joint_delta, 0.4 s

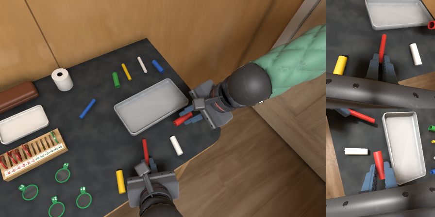R joints 6 117 -27 129 77 -34 -6, 585 -564 897, 49 1 -87, 68 -63 37, 16. L joints 61 0 -74 97 -136 60 23, 663 -422 849, 29 -71 -64, -93 -38 1, 10. Torso joints 555. Camera 632 -263 1419, 4 -51 -86, -98 -20 8

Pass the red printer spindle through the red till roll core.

R496498504492508500491484 L546494519466663479340490
